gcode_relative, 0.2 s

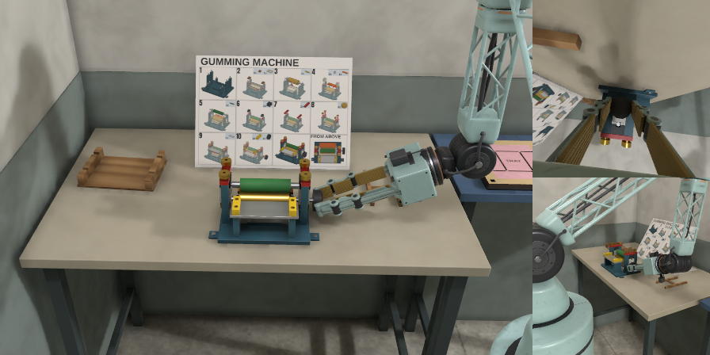R 344 -547 878, 93 0 -38, 0 100 0, 50. Base. Camera 468 509 1627, 1 -84 -55, -100 -2 1

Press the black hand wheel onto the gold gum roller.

G91 G1 X-1.8 Y-0.2 Z0.0 A0.0 B0.0 C0.0 S41.5
